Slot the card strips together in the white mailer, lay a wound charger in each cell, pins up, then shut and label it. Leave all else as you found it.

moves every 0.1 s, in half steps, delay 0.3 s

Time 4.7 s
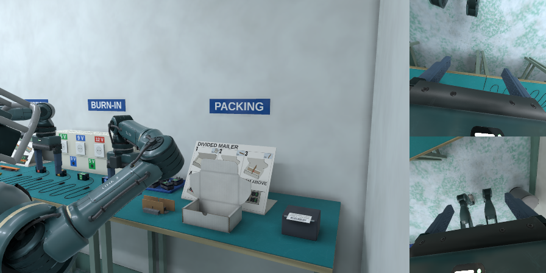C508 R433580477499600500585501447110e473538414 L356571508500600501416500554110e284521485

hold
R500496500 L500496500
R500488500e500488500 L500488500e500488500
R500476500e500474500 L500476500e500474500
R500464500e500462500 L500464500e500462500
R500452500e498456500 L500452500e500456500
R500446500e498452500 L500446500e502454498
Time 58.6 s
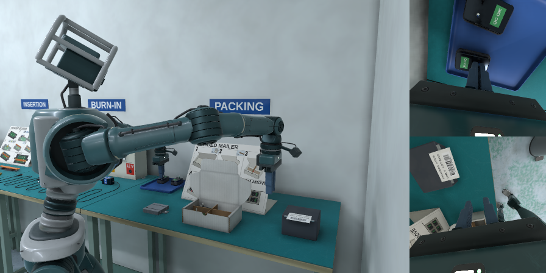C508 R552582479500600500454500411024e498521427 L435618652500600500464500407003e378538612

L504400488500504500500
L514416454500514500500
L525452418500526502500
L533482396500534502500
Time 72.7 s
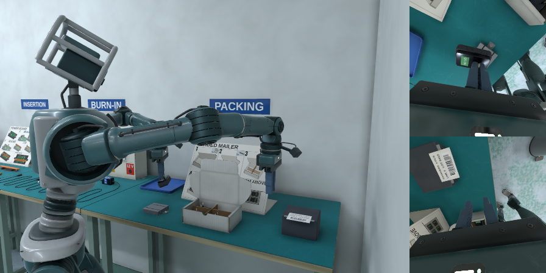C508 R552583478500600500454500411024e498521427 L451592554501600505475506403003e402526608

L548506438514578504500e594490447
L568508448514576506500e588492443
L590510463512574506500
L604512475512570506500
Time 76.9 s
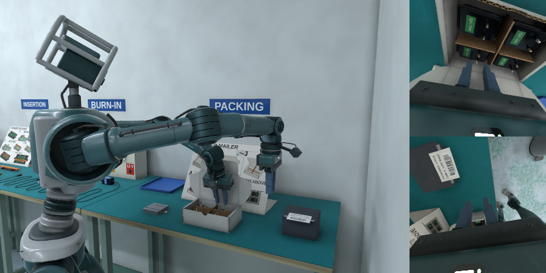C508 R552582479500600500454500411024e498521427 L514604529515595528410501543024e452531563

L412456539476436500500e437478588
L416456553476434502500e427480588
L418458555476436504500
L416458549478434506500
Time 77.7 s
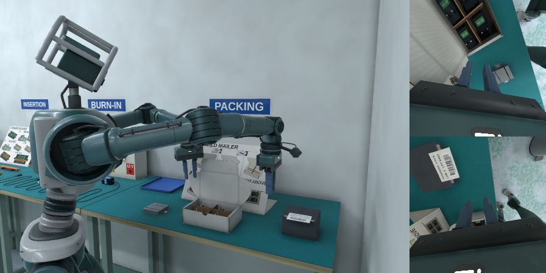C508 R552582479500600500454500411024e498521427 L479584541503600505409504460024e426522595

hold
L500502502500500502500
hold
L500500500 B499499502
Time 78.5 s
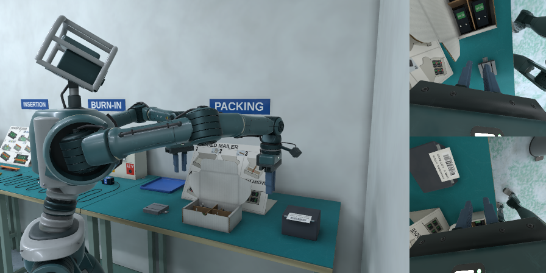C508 R552582479500600500454500411024e498521427 L472581544500600500417500445024e421522597

B497476529
L500500500 B497472533
B497469538
B497466541
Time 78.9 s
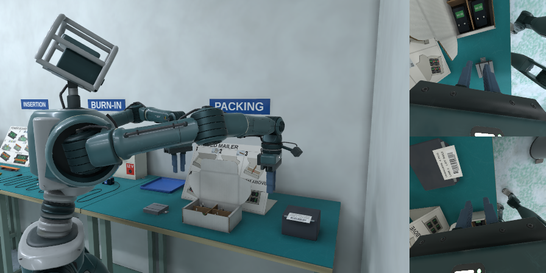C508 R554582482500600500459500409024e503521427 L470581542500600500420500440024e415522592

B497464545
B497462546
B497461548
B496461547
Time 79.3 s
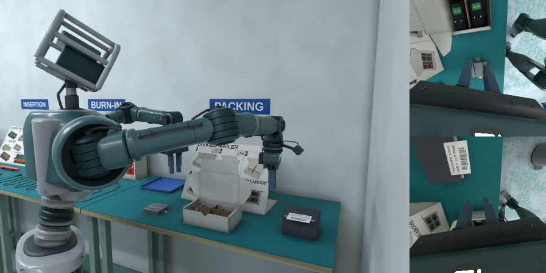C508 R556582487500600500470500405024e512521427 L466581538500600500427500431024e405522581

B496462547
B497463546
B497465543
B497468539
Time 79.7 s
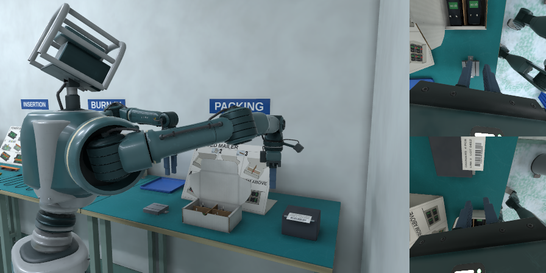C508 R558582494500600500483500401024e523521429 L462581532500600500437500422024e396522566

B497470536
B498474531
B498478527
B498483521
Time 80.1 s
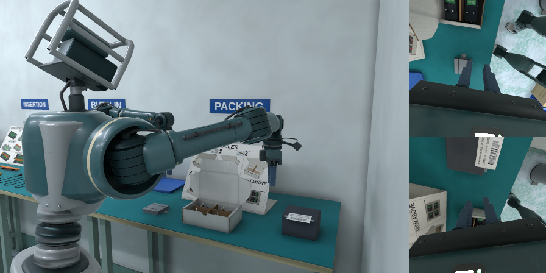C508 R559582501500600500495500400024e532521432 L459581527500600500447500415024e389522553

B498488515
B499493509
hold
hold
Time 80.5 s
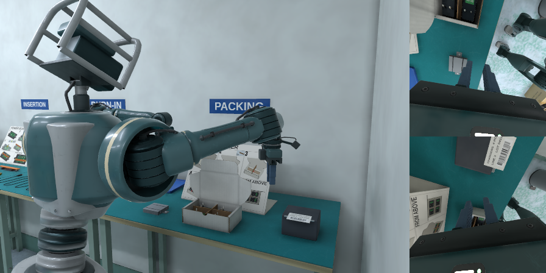C508 R559582505500600500503500400024e536521434 L458581524500600500454500411024e386522546

hold
hold
hold
R490488508500508500500 L510500514500500498500
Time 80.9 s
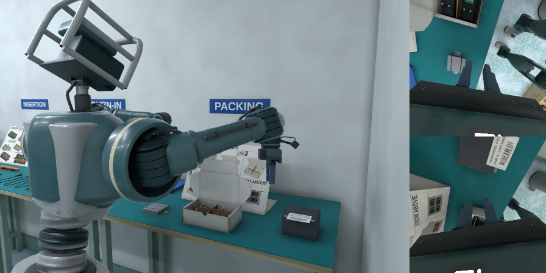C508 R559582506500600500504500400024e537521434 L457581523500600500455500411024e386522545

R478474522500516500500 L524498530498500496500
R458462542500532500500 L542496552496500492500
R444462556500544500500 L554496570494500490500
R434486566500552500500 L561496580494500488500
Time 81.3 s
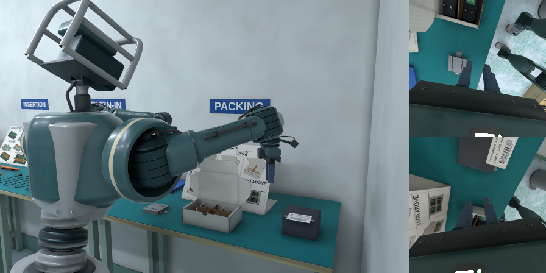C508 R557580508500600500498500400024e536520436 L460581526501600500455500411024e387522545

R434516566500550500500 L563496582496502488500
R448532550500540500500 L563496582496502488500
R468528532500526500500 L561496578496500488500
R486518514500512500500 L550496560496500490500
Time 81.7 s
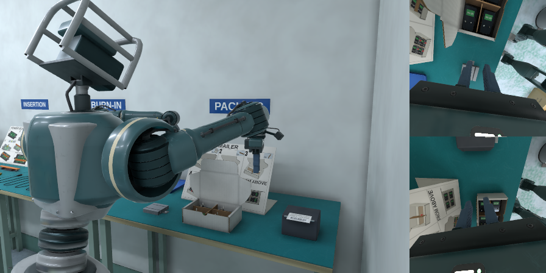C508 R544577521500600500465500406024e527520448 L472580541508600495454499411024e393525545

L534498540498500492500
L516500520
hold
hold
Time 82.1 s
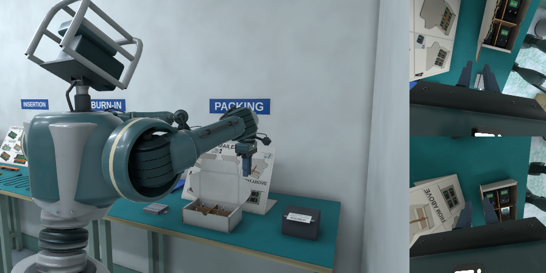C508 R540581525500600500454500411024e523522452 L482580554515599491454499411024e401528544

hold
hold
hold
L500498502
L500498504
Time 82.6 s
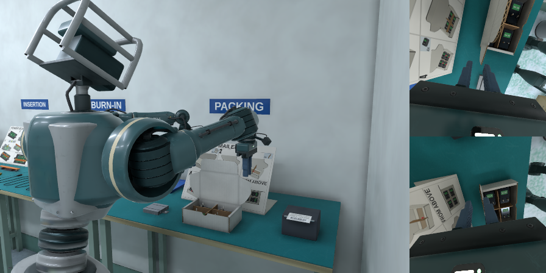C508 R540581525500600500454500411024e524522452 L483579555516598492454500411024e401528544

hold
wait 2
R502510492 L496510492
R502520484 L492522486
R502532484 L494534484
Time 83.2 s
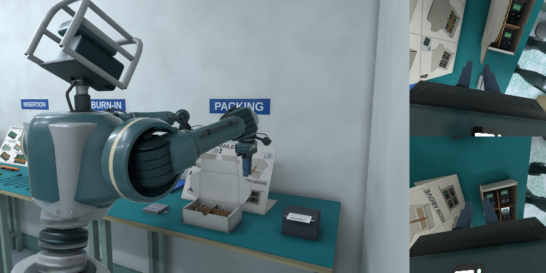C508 R540581525500600500454500411024e524522452 L483579555516598492454500411024e401528544

R502536490500502500500 L498538488e496508502
R502538494 L502538492
R502532498500500500495 L504532498500500500495
R500518500 L504520498
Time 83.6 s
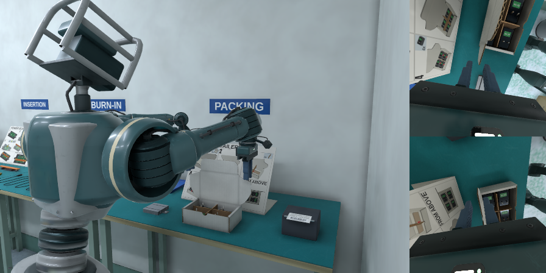C508 R540585522500600500454500411024e527524449 L482584552516598492454500411024e399530544

hold
R500500500500500500495 L500500500500500500495
hold
R500502500500500500496 L500500500500500500496
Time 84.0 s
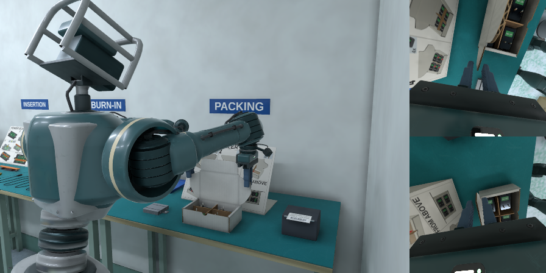C508 R541591522500600500454500411019e527526449 L482590552515598492454500411019e400531544

hold
R500500500500500500497 L500500500500500500497
hold
R500500500500500500497 L500500500500500500497
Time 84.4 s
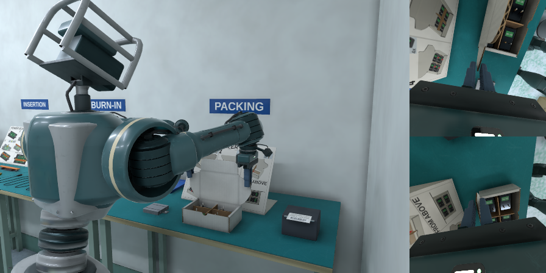C508 R540591522500600500454500411010e527526449 L482590552515598492454500411010e400531544

hold
hold
R498500500500502500500 L500500500500496500500
R496500496500516500500 L498500496500484500500
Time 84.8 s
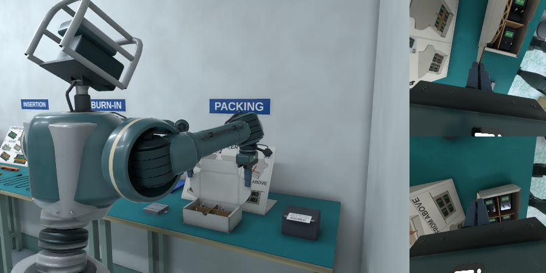C508 R541591522500600500454500411002e527526449 L482590552515598492454500411002e400531544

R494500492500532500505 L496500490500468500505
R490500488502550500500 L496500484498450500500
R486500486502562500500e510478486 L496500480498438500500
R482500486500568500500 L498500476498430500500
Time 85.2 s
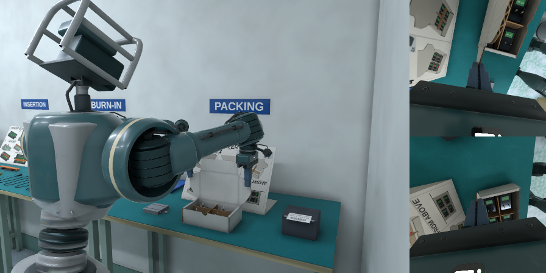C508 R540591521500600500447499415002e528525448 L482590551516599493460500408002e399531545

R482500488500570500500 L500500476498430500500
R480500490500572500500 L504500476496428502500
R478500494500572500500 L508500476496428502500
R478500496500570500500 L510500476496430502500
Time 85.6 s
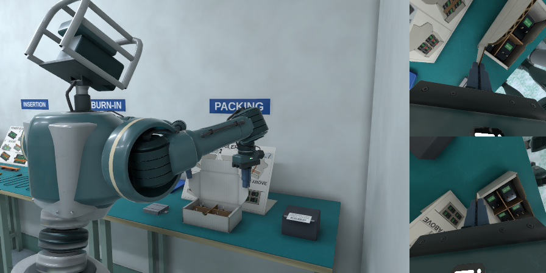C508 R537591518500600500416500446002e530521445 L481590547518598501504501400003e397529545

R478500498502570500500 L512502478498430500500
R478500502502568498500 L514502482498430500500
R478500504500568498500 L516502484496430500500
R480502504502562500500 L514502486498438498500e534486488
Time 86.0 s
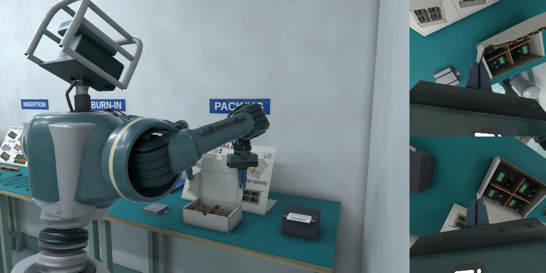C508 R533591517500600500400500494002e530519444 L483590542515598509551501414003e402527543

R484504502508550498500 L510504486502450496500e526488490
R486508494516532494500 L502508484512466492500
R490510488522518488500 L494512482518480490500
R490514482526508486500 L490516480524490488500
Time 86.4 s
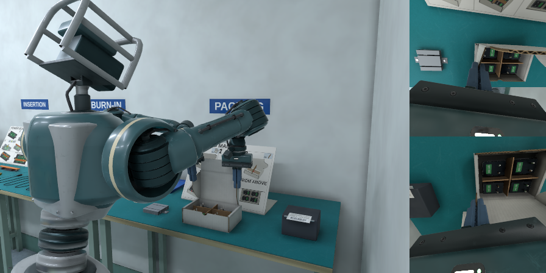C508 R529591517500600501408500539002e529516444 L486590538510598516584500446003e408524541

R492516480526504486500 L488518480526496486500
R492518480528500486500e522490458 L488520480526498486500
R494518482526500486500e524506462 L488522482526498486500
R494520484526502486500e526516464 L488524482526498486500
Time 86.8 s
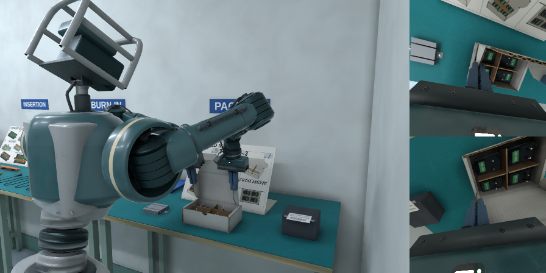C508 R526593515509598517413500549002e533510435 L485592535515593533590500457003e408522541

R494522484526502486500e526524468 L488524482526500488500
R494522484526502486500e526534470 L488526484526500488500
R496522484526502488500 L488526484526498488500
R496524486526500488500 L488528484524498486500
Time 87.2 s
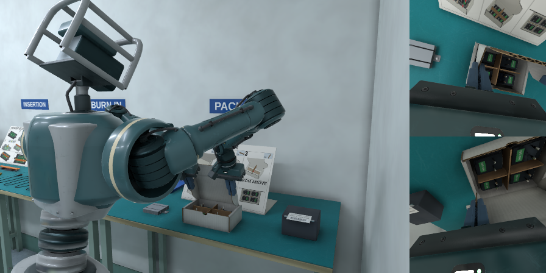C508 R524596511520591537413499549002e538513428 L483595531526582551590499457003e411523540

R498524490526500486500 L488528486524498488500
R498524490524502488500 L490528488524498488500
R498520492520502490500 L492524490520500490505
R500512494512502494500 L494516492510500494500
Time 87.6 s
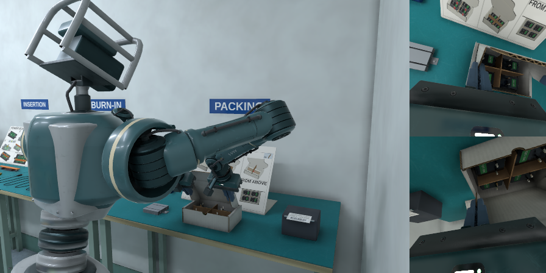C508 R522601509528579555412498548002e542521423 L482600528534567566590498456003e418528537

L494508496
hold
hold
hold
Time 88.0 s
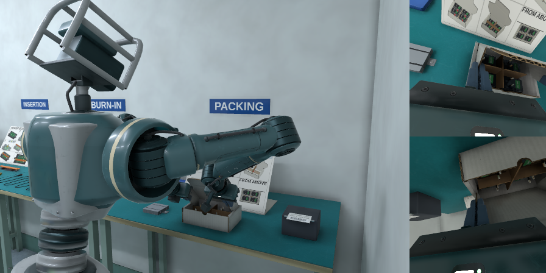C508 R522604507533569564412497548002e544527421 L481603527538555574590498456003e422532535

hold
R504500500498502500511
hold
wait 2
R496492496
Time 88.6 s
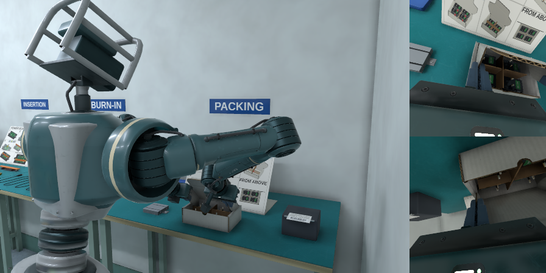C508 R522604507533569564412498548007e544527421 L481603527538556574590498456003e422532535

R490480482e506500482
R484462466498500500496e510492466
R476446452494500502500e508472460
R472430446486498506500e500444460
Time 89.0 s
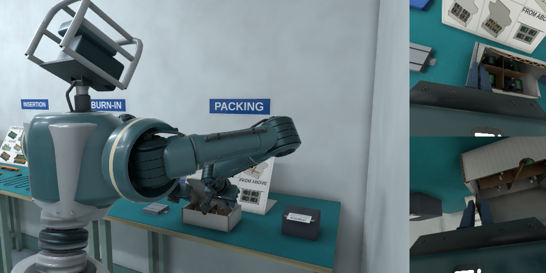C508 R521603506533570563413498548013e544527420 L481603527538556574590498456003e422532535

R470422446474496510497e492424462
R472424466464496514500e484428482
R472436504454498520497e478450526
R470452538448500524500e470466568
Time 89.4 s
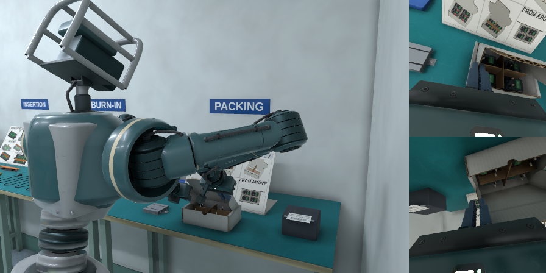C508 R516591496531575559412498548004e544517411 L481603527538556574590498456003e422532535

R466464552446500526500
R464482546454500524500
R466500536464500520500
R476510522476500514500
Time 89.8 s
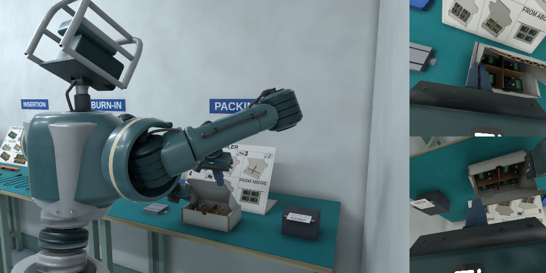C508 R511579499518593532412501547000e539509422 L481603527538556574590498456003e422532535

hold
R498502502
hold
hold
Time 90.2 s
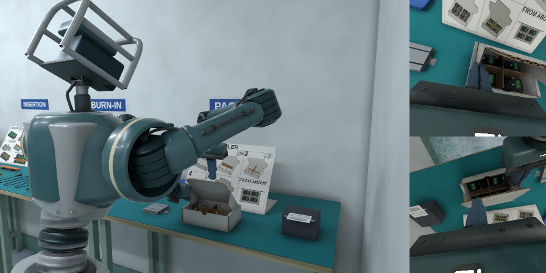C508 R505578505505599509412500547000e534511433 L481603527538556574590498456003e422532535

R498510498500498500500
R498518496502498500500
R496522492508498496500
R496520488516500492500
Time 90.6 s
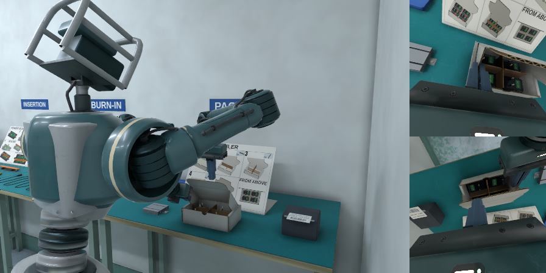C508 R505579505505599509411500546000e534511433 L481603527538556574590498456003e422532535

R494522488520500490500
R494522490520500490500
R494524490522500488500
R496526492522500490500
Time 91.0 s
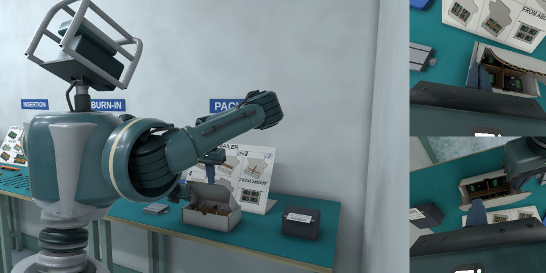C508 R504583503510598519411500546000e536511430 L481604526538556574590498456003e422532535

R496526494520500490500
R498524496516500492500e504504496 L500498500500500498510
hold
R500508500502500498500 L500498500
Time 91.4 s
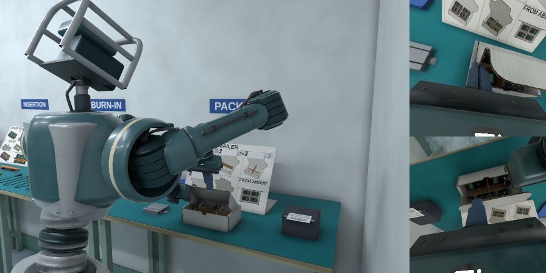C508 R503587501517592534411500546000e538512427 L481604526537556574590498456003e422532535

R502504502
R502504502500500500500 L500498498
L494490486e506488496
L488482474
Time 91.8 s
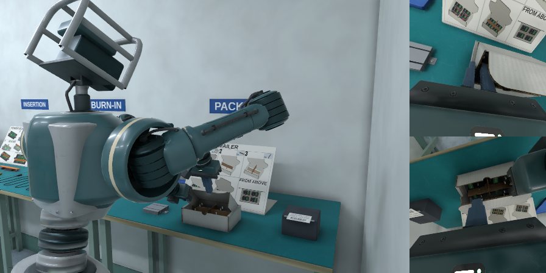C508 R502589501519591538411500545000e538512427 L481604526538556574590497456013e421532535

L484476468
L482476472
L476484492
L470490514500500502497
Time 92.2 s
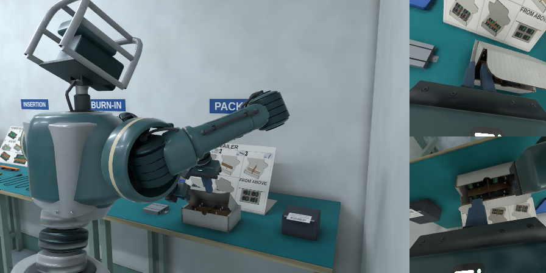C508 R502589501519591538411500545000e538512427 L478600522538556574590497456013e423530535

L466486536496500504500
L472480548490500508497
L498472556480502512500e426452524
L524466556472502516497e436450514
